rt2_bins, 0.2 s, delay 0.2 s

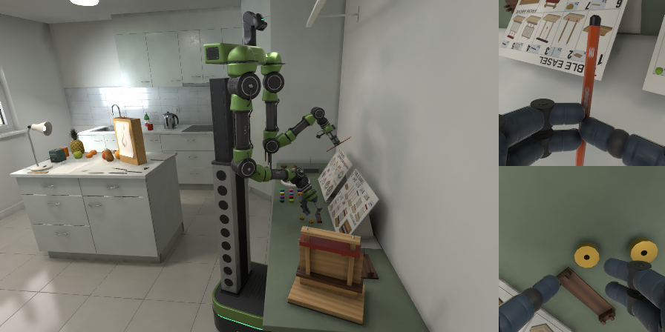R 373 9 863, 13 11 -99, -92 39 -8, 38, tips 0 -28 145, 12 27 146, -12 27 147. L 468 301 1193, 58 -43 -69, 10 88 -47, 0, tips 0 7 128, 12 -7 130, -12 -7 130. Base. Camera 583 -1400 1618, -36 88 -32, 93 37 -3

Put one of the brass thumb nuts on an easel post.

0 128 128 114 122 137 129 177 128 128 128 128 128 128 128 128 128 128 128 128 128 128 128 255 128 128 128 128 128 128 128 128 128 128 128 128
